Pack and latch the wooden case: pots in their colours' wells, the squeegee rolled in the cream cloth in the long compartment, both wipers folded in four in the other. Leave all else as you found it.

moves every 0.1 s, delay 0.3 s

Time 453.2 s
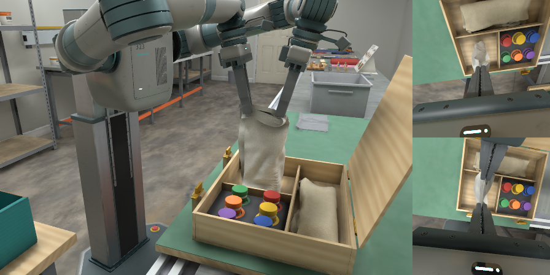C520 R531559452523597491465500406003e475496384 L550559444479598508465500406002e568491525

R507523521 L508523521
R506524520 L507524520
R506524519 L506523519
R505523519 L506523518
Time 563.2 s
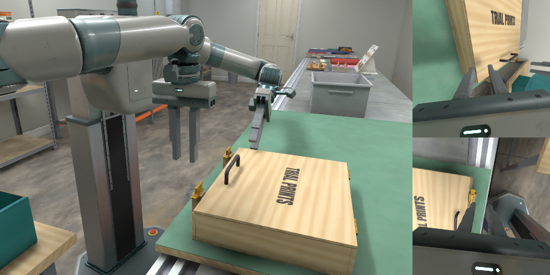C520 R490573410500600500406500535030e425512355 L538589474472566430479425438036e567551605

hold
L500495503502495501500
L501490505506490502500
L500487506509485504500
L499485506511482504497
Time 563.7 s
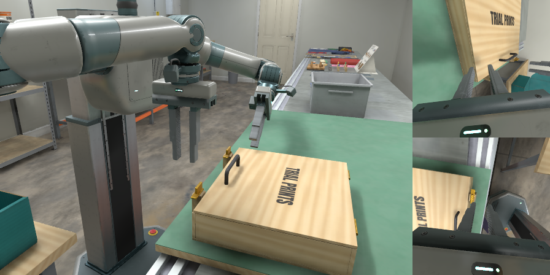C520 R490573410500600500406500535030e425512355 L539588474472566430480425437036e567550605

L497485504512481505500
L496485502512480505500e512488475
L494486501512479505500e514487471
L493487499512479505500e514488463
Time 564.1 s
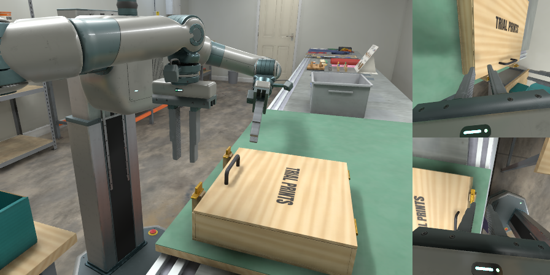C520 R490573410500600500406500535030e425512355 L539584476481572433494431427033e569548603

L492488498512479504500
L491488496512479505500
L490490495512479505500
L489491494512479505497
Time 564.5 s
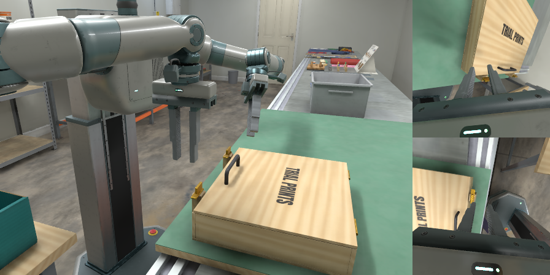C520 R490573410500600500406500535030e425512355 L537580476491580440515442420033e574544593

L488493494513479505497
L488494494513479504500
L488495493513479505500
L487496493512480505500
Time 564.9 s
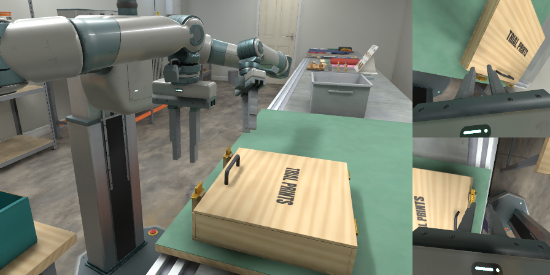C520 R490573410500600500406500535030e425512355 L534578474498586450536454419030e578541577

R501499500 L487496493512480505500
R503500500 L487497493512480505500
R506500499 L487498493513479504500
R509501498 L487499492513479505500
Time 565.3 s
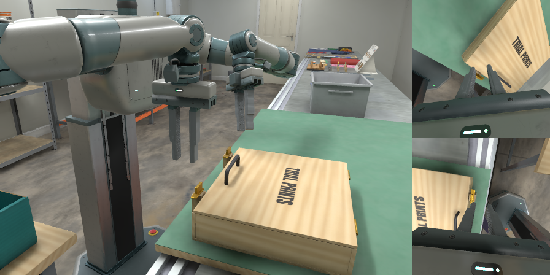C520 R490573410500600500406500535030e425512355 L530577471503592462556467424030e579537560

R511502497 L486500492513479505500e495487456
R511504496 L486501492512480505500e495482462
R511505496 L486502492512480505500e494475464
R511506497 L487503493512480504500e495472469
